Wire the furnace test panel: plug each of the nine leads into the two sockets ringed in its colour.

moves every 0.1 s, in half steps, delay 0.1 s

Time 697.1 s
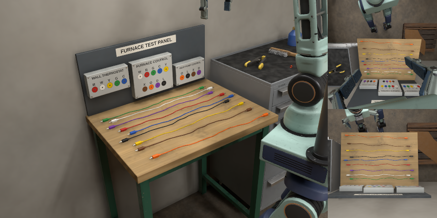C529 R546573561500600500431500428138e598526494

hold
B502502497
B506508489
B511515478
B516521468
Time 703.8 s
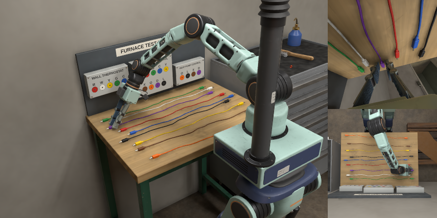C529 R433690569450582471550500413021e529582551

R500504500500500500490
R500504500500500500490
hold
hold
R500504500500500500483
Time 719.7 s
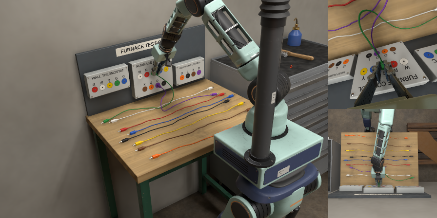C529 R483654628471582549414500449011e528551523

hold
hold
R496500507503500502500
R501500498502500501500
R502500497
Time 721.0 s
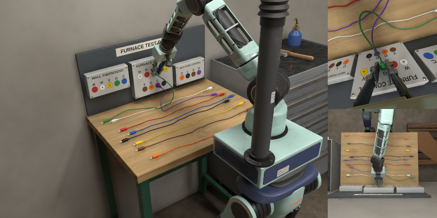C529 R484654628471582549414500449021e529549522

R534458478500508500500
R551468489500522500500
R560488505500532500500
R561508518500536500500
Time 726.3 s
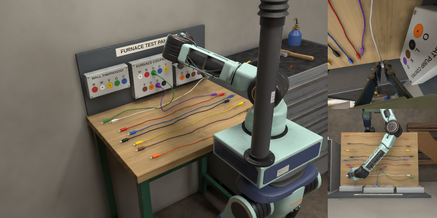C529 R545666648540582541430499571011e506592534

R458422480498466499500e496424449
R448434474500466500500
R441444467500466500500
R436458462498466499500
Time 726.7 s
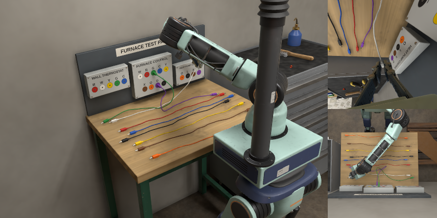C529 R534651643528582550413499550011e506575522

R432468462498466499500
R430474461500466500500
R431478459500466500500
R428482457500464500500
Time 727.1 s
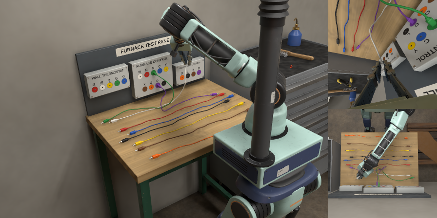C529 R519645634515582556403500525011e508562510

R428486457500464500500e520458458
R429490455499466502500
R429494455499466502500
R424494455500464500500
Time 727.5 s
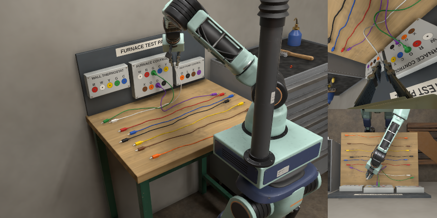C529 R503642624499582558400500498011e513553502

R423496454498464499500
R419500452497464501500
R418502451499466502500
R421514453500466500500
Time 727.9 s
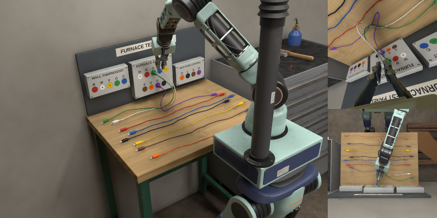C529 R485642613484582555404500471011e519547499

R429534460500466500500
R446550477499470502500e513498533
R471554501499478502500
R489542510499486502500
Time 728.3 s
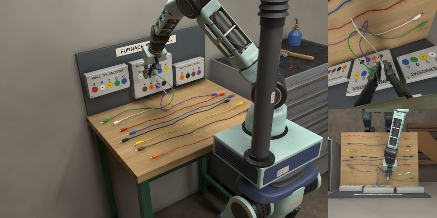C529 R473651608473582550413501451011e521547505

R498522508
hold
hold
hold
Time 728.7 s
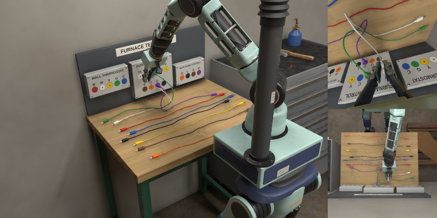C529 R472654609471582549414500449011e522547508

R494500510
R486500520
R483500525
R485498526
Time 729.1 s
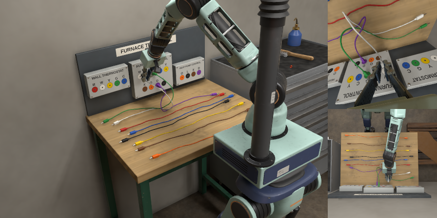C529 R470654613471582549414500449011e520550510

R489498519
R492500514502500501500
R494500510
R494500510
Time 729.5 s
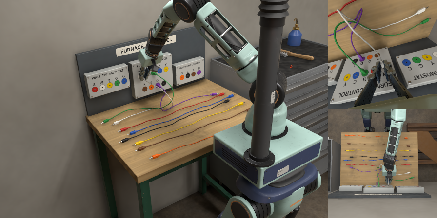C529 R468654616471582550414500449011e518552512

R495500509
hold
hold
R495500509
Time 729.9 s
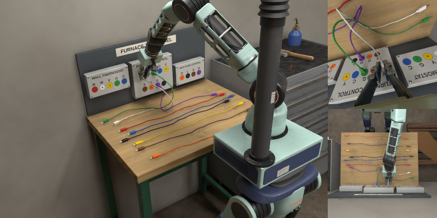C529 R468654617471582549414500449011e518553512

R491500515502500501500
R488500521503500502500
R486500524
R489500519503500502500
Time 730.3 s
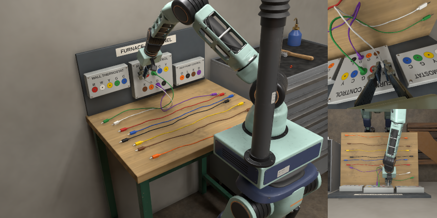C529 R467654619471582549414500449011e517555514

hold
hold
R494500506503500502500
R499500497502500501500
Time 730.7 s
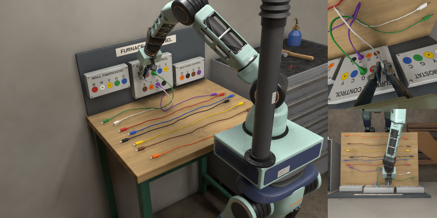C529 R467654619471582549414500449011e517554514

R500500496
hold
hold
R499500497498500499510
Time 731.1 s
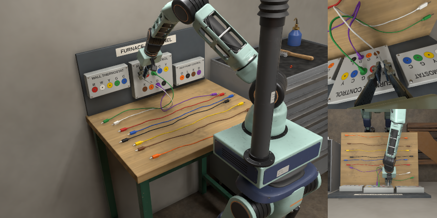C529 R467654619470582550414500449011e518554513

hold
hold
hold
R509488493
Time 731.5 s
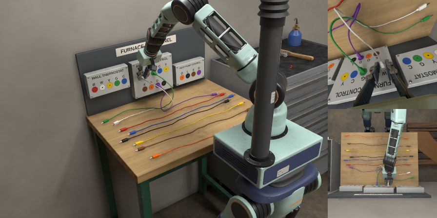C529 R466654618471582549414500449021e517554513

R520468482
R542460476500508500500
R569468483500522500500
R582486495500532500500
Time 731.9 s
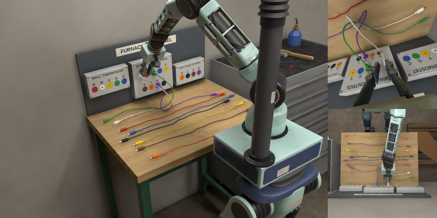C529 R476647614474582551410500455021e522547506

R584504508501536498500e480506467
R580518515499536497500e469520477
R574522516498536499500e466524487
R574522516500536500500
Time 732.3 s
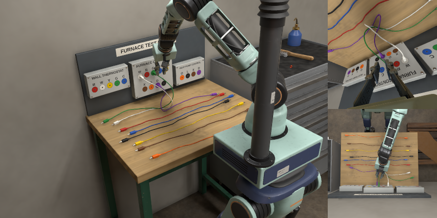C529 R493649616489582556402500481021e517549502

R572522515501536498500
R570524516501538498500
R565522516500536500500
R565522516500536500500
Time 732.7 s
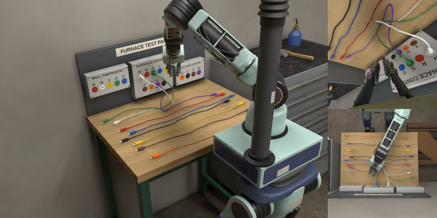C529 R508654620504582557400500508021e510557501

R568522515498536499500
R563524515498536499500
R567524517501536498500
R565522516501534498500
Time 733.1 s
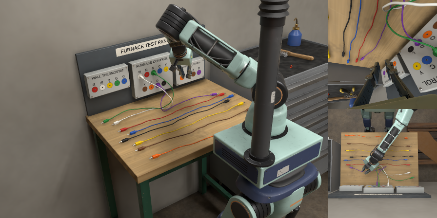C529 R523659623520582554406500535021e503567505

R566524514500536500500e475558527
R568526515500536500500
R568528515501534498500
R570528516500536500500
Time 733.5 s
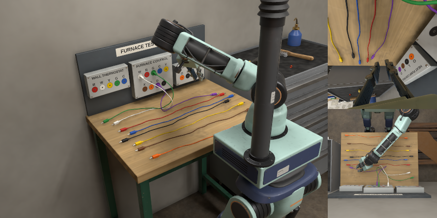C529 R538665626534582546419500559021e499579512

R568530515500536500500
R572536515500536500500
R573540514500534500500
R567540512500530500500
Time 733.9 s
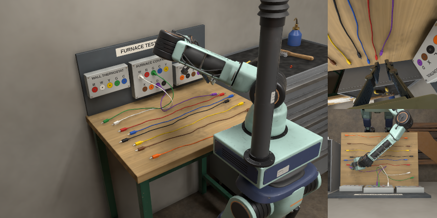C529 R554673629545582535438500579021e500590523

R557538511501524498500
R540530507501516498500
R517512503
hold
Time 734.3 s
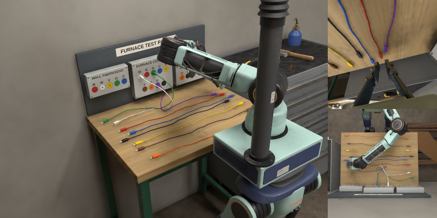C529 R563679631550582529449500586021e502596530

hold
hold
R500520500e498516503
R500538500e497526505
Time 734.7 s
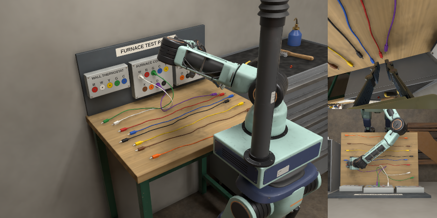C529 R563680631549582529449500586021e502597530

R502544501e499528509
R502540501
R501534498
R498526499
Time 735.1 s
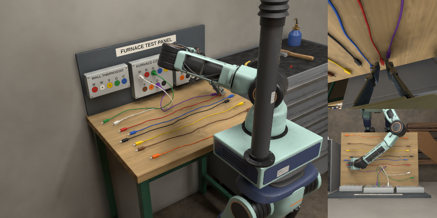C529 R563688631550581530449500586021e501602531

R497520498499500502500
hold
hold
hold
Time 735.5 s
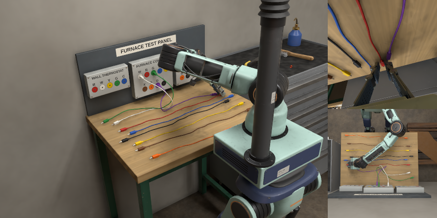C529 R564689631550581530449499586020e501603532

R491506495
R490504494
R490502497
hold
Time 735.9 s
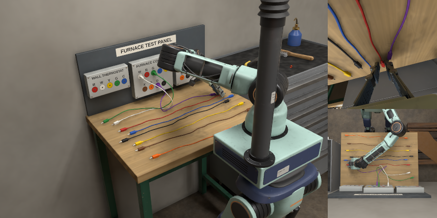C529 R562689630549582530449500586021e501603531

hold
hold
R500500500500500500479
hold
hold
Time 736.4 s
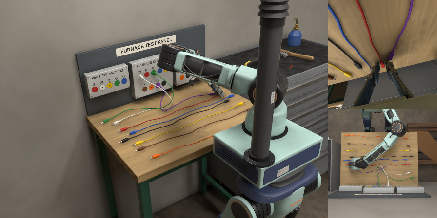C529 R562690631549582530449500586021e501603531

hold
hold
hold
hold
hold
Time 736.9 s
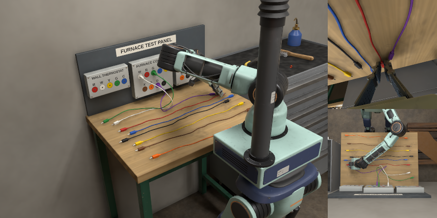C529 R562690631549582530449500586011e501603531

hold
hold
R500496500
R497470498500496500500
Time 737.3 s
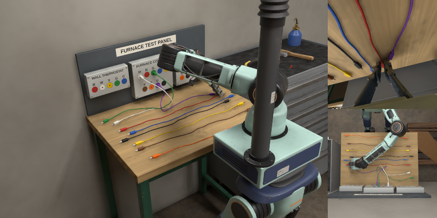C529 R562689631549582530449500586011e501602531

R491438495500490500500
R484414492500480500500
R475402495498468499500e502412457
R470402496498464499500e509408454
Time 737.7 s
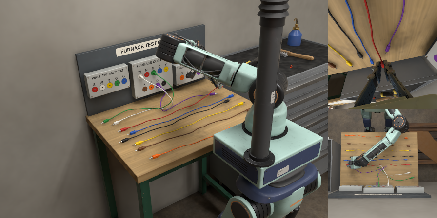C529 R559672629544582537436500577011e501587524

R465408496500464500500e516410454
R454418491500462500500e521416450
R443428487500462500500e522424448
R434442486500462500500e523434451
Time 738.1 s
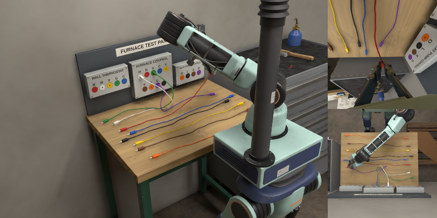C529 R549654627532582548417500555011e505568513

R428454485500462500500
R422466482498462499500
R420474482500462500500
R416480480500462500500
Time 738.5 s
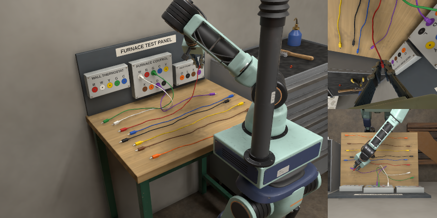C529 R532645624516582555404500529011e511556503

R419484480500462500500
R416488480499462502500
R416490480499462502500
R415492479500462500500
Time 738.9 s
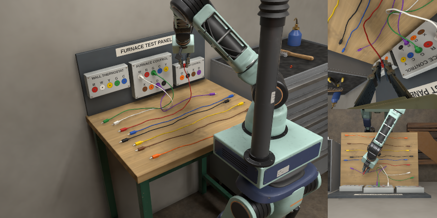C529 R513642619500582557400500500011e518548499

R413494478500462500500e525478497
R408498475499462502500e524482503
R407504477499462502500e523486512
R407518480501462503500e521492524
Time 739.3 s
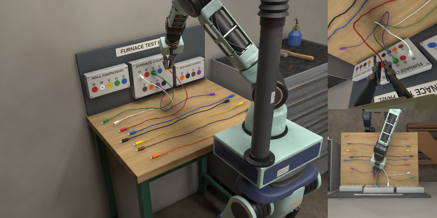C529 R493642615484582555404501472011e523544500

R415538482499462502500
R445550498500470500500
R478554510502478501500
R494536510501488503500
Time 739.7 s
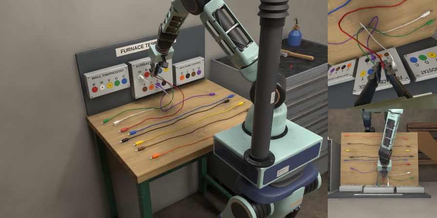C529 R480652614472582551413501450011e526545510

hold
R501502498
R501502498
hold
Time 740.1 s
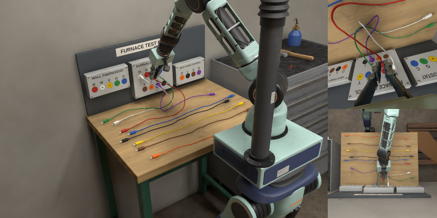C529 R480654614470581550414500449011e527545512

hold
hold
R502502501
hold
hold
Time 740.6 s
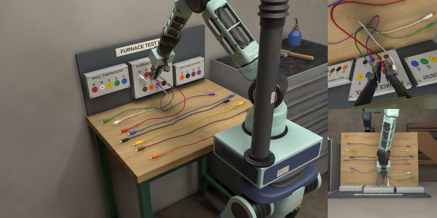C529 R481654614471581550414500449011e527546512

hold
R494500506
R489500514
R486500520
R489498519
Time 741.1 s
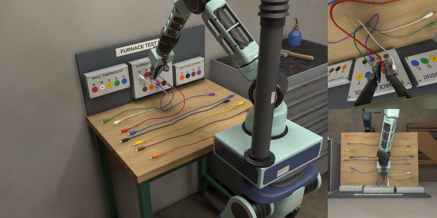C529 R479654616471582550414500449011e525548514

R491498515500500500500
R492500514
R493500512
R494500510
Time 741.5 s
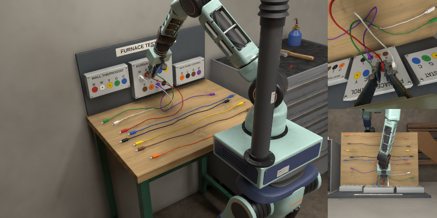C529 R477654620471582550414500449011e523550515

hold
hold
hold
R495500509
R491500515502500501500
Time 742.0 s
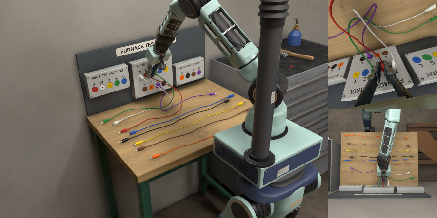C529 R476654621471582549414500449011e523551516

R488500521503500502500
R487500522
R489500519503500502500
hold
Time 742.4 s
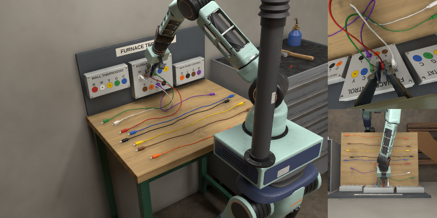C529 R475654623471582549414500449011e522552517

hold
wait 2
R497500505502500501500
R501500498
R502500497500500500500
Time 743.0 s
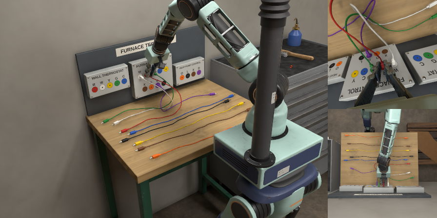C529 R475654623471582550414500449011e522551517

R502500497
hold
hold
R502500497500500500510
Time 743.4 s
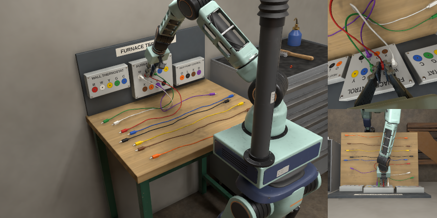C529 R475654623471582550414500449011e522551517

hold
hold
hold
R508490491
